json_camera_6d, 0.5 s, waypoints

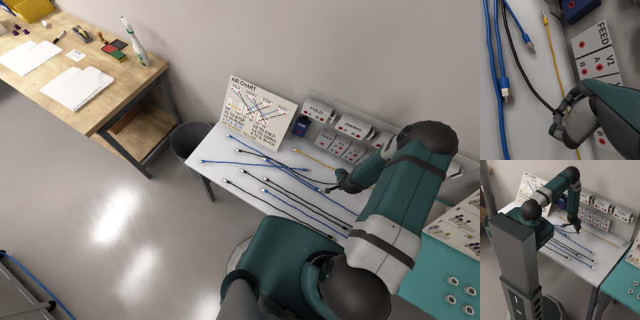R 488 118 1002, 31 57 76, 11 -82 57, 2, tips 18 34 107, 18 58 107, 6 45 63. Base. Camera 1846, 0 -44 -90
{"arm": {"position": [0.488, 0.118, 1.002], "rotation": [-0.943, 0.096, 0.319, 0.109, -0.817, 0.566], "gripper": 0.002, "thumb": [0.018, 0.034, 0.107], "index": [0.018, 0.058, 0.107], "middle": [0.006, 0.045, 0.063]}, "base": [0.000, 0.000, 0.000]}

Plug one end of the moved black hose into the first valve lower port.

{"arm": {"position": [0.499, 0.153, 1.024], "rotation": [-0.906, -0.202, 0.373, 0.357, -0.836, 0.416], "gripper": 0.000, "thumb": [0.018, 0.041, 0.103], "index": [0.019, 0.052, 0.104], "middle": [0.006, 0.045, 0.062]}, "base": [0.000, 0.000, 0.000]}
